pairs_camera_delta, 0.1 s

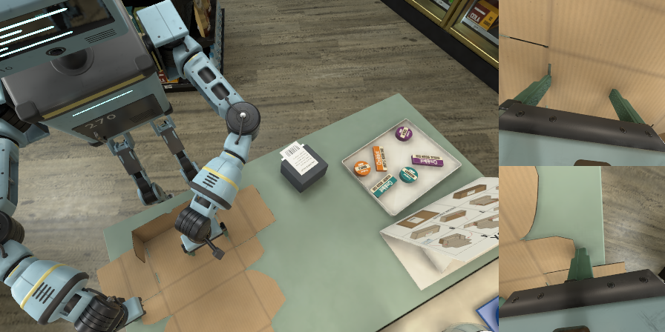R -332 443 824, 7 47 88, -86 47 -19, 0. L -131 249 909, 7 47 88, -86 47 -18, 110. Base. Camera 1703, -7 -47 -88

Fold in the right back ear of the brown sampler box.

R: position x=+2 y=+0 z=+0 rotation rx=+0.1 ry=+0.1 rz=-0.1 grip=+1 | L: position x=+1 y=+6 z=+15 rotation rx=+0.3 ry=+0.1 rz=+0.3 grip=+1 | base forward=+0 left=+0 turn_left=+0.0
